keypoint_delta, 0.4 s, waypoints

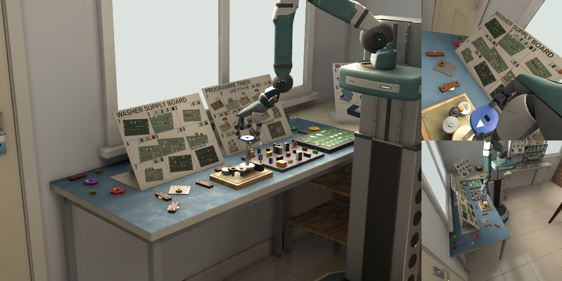R 130 683 2179, -7 98 -17, -93 0 36, 31, tips 14 15 124, 15 76 126, 6 45 63. Base. Camera 1625, 0 31 95, 100 1 0

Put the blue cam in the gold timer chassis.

R501544501485499500514500491t502510499i501490499m500500500 B500500500
